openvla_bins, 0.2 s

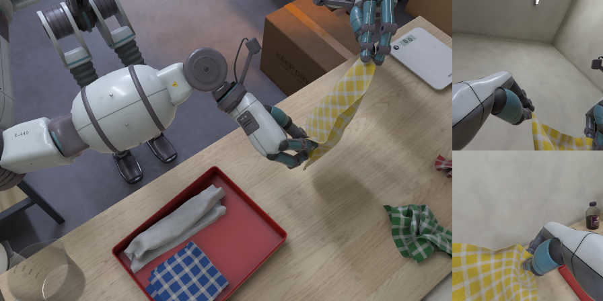R 163 -13 798, 79 22 57, 13 85 -51, 0, tips 20 51 153, 30 62 155, 5 63 154. L 268 -179 731, -10 97 -23, -3 23 97, 0, tips 19 -51 153, 32 -62 155, 6 -59 154. Base. Camera 1790, 0 -50 -87

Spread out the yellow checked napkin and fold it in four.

118 123 115 125 100 128 0 128 128 128 128 128 128 128 128 128 136 126 143 134 139 148 0 128 128 128 128 128 128 128 128 128 128 128 128
